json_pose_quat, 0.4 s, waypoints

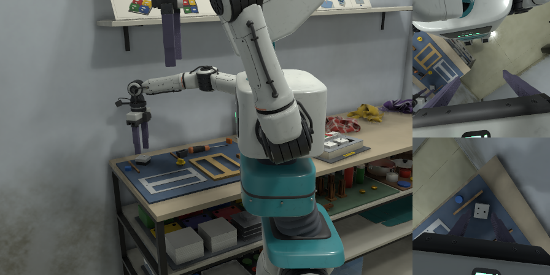R 535 -534 78, 0 0 -100, -29 -96 0, 59. L 302 37 517, 0 0 -100, 0 100 0, 128. Base. Camera 173 1052 634, 5 -95 -31, -100 -4 -4
{"right": {"position": [0.535, -0.534, 0.078], "rotation": [0.001, -0.989, 0.148, 0.000], "gripper": 0.059}, "left": {"position": [0.302, 0.037, 0.517], "rotation": [0.001, 0.000, 1.000, 0.000], "gripper": 0.128}, "base": [0.000, 0.000, 0.000]}

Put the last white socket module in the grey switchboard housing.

{"right": {"position": [0.534, -0.535, 0.040]}}
